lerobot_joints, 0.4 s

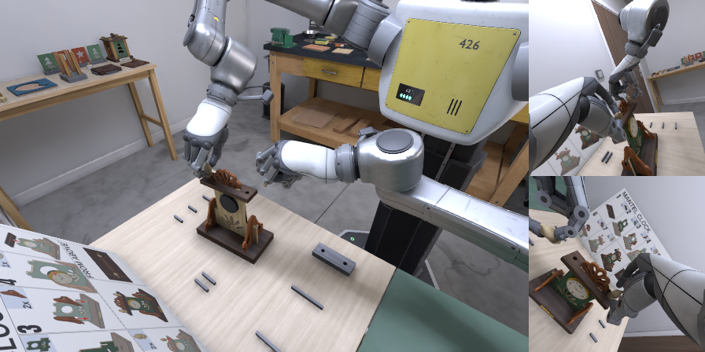R joints 102 70 -105 110 -115 38 -136, 632 -205 191, 18 -13 -97, 86 51 9, 15, tips 16 29 122, 18 73 124, 7 47 80, -11 44 71. L joints 62 46 -79 124 -4 -39 95, 555 -85 204, 23 -58 -78, -66 50 -56, 2, tips 17 -37 121, 20 -62 123, 7 -49 68, -11 -47 60. Torso joints 746. Base. Camera 817 249 539, -47 -63 -61, -79 62 -2
{"right_j1.pos": 102.1, "right_j2.pos": 70.2, "right_j3.pos": -104.9, "right_j4.pos": 109.7, "right_j5.pos": -115.3, "right_j6.pos": 38.4, "right_j7.pos": -135.8, "right_grip.pos": 15, "right_thumb_x.pos": 16.1, "right_thumb_y.pos": 28.5, "right_thumb_z.pos": 122.1, "right_index_x.pos": 17.6, "right_index_y.pos": 72.8, "right_index_z.pos": 123.6, "right_middle_x.pos": 6.9, "right_middle_y.pos": 47.0, "right_middle_z.pos": 79.9, "right_ring_x.pos": -10.8, "right_ring_y.pos": 43.6, "right_ring_z.pos": 71.2, "left_j1.pos": 61.5, "left_j2.pos": 45.8, "left_j3.pos": -78.8, "left_j4.pos": 124.4, "left_j5.pos": -3.9, "left_j6.pos": -39.0, "left_j7.pos": 95.2, "left_grip.pos": 2, "left_thumb_x.pos": 17.4, "left_thumb_y.pos": -36.6, "left_thumb_z.pos": 121.5, "left_index_x.pos": 20.2, "left_index_y.pos": -61.6, "left_index_z.pos": 123.3, "left_middle_x.pos": 7.3, "left_middle_y.pos": -48.8, "left_middle_z.pos": 67.9, "left_ring_x.pos": -10.9, "left_ring_y.pos": -47.2, "left_ring_z.pos": 59.7, "t1.pos": 746.1, "forward.pos": 0.0, "left.pos": 0.0, "turn_left.pos": 0.0}

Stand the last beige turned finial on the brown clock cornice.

{"right_j1.pos": 102.1, "right_j2.pos": 70.2, "right_j3.pos": -104.9, "right_j4.pos": 109.6, "right_j5.pos": -115.3, "right_j6.pos": 38.4, "right_j7.pos": -135.9, "right_grip.pos": 15, "right_thumb_x.pos": 16.2, "right_thumb_y.pos": 29.0, "right_thumb_z.pos": 122.2, "right_index_x.pos": 17.6, "right_index_y.pos": 73.0, "right_index_z.pos": 123.7, "right_middle_x.pos": 6.9, "right_middle_y.pos": 47.0, "right_middle_z.pos": 80.0, "right_ring_x.pos": -10.8, "right_ring_y.pos": 43.6, "right_ring_z.pos": 71.0, "left_j1.pos": 62.0, "left_j2.pos": 41.3, "left_j3.pos": -76.1, "left_j4.pos": 126.0, "left_j5.pos": 2.0, "left_j6.pos": -55.1, "left_j7.pos": 105.0, "left_grip.pos": 0, "left_thumb_x.pos": 20.4, "left_thumb_y.pos": -55.6, "left_thumb_z.pos": 113.4, "left_index_x.pos": 23.2, "left_index_y.pos": -43.5, "left_index_z.pos": 113.1, "left_middle_x.pos": 7.3, "left_middle_y.pos": -48.8, "left_middle_z.pos": 68.0, "left_ring_x.pos": -10.9, "left_ring_y.pos": -47.3, "left_ring_z.pos": 59.7, "t1.pos": 745.8, "forward.pos": 0.1, "left.pos": 0.1, "turn_left.pos": 0.0}
